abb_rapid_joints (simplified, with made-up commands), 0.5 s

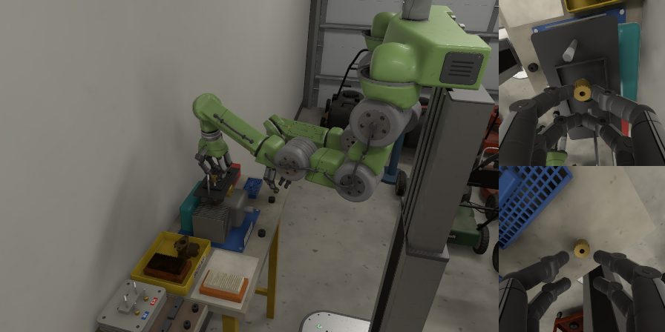R joints 12 -35 72 55 141 124 -105, 383 -243 902, -12 10 -99, -64 -77 0, 28, tips 19 -22 147, 18 22 147, -18 22 147, -18 -22 147. L joints -17 9 68 35 131 145 -51, 546 19 1091, -4 -15 -99, 98 -22 0, 12, tips 19 14 146, 18 -14 146, -18 -5 143, -18 5 143. Torso joints 841. Base. Camera 156 1040 1771, 23 -83 -51, -96 -27 0
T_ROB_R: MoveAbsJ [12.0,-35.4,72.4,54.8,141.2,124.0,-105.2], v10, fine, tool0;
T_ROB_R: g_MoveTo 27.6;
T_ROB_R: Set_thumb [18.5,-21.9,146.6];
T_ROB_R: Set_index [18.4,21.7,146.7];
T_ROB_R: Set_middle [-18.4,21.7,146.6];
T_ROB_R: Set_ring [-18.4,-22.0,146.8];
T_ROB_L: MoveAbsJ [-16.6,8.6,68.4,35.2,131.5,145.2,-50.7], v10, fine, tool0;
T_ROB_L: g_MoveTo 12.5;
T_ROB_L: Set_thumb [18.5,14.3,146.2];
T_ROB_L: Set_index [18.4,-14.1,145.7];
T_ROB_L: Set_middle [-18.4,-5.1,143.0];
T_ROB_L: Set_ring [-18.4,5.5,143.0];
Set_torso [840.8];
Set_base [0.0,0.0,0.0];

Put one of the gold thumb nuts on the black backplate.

T_ROB_R: MoveAbsJ [12.0,-35.4,72.4,54.9,141.2,124.0,-105.2], v10, fine, tool0;
T_ROB_R: g_MoveTo 28.0;
T_ROB_R: Set_index [18.4,22.0,147.0];
T_ROB_R: Set_middle [-18.4,22.1,146.7];
T_ROB_R: Set_ring [-18.4,-21.7,147.0];
T_ROB_L: MoveAbsJ [-16.6,8.2,66.7,36.6,132.8,143.4,-49.4], v30, fine, tool0;
T_ROB_L: g_MoveTo 0.0;
T_ROB_L: Set_thumb [18.5,-3.2,138.2];
T_ROB_L: Set_index [18.4,10.7,133.8];
T_ROB_L: Set_middle [-18.4,11.2,134.5];
T_ROB_L: Set_ring [-18.4,-10.9,134.5];
Set_base [0.1,-0.2,0.0];
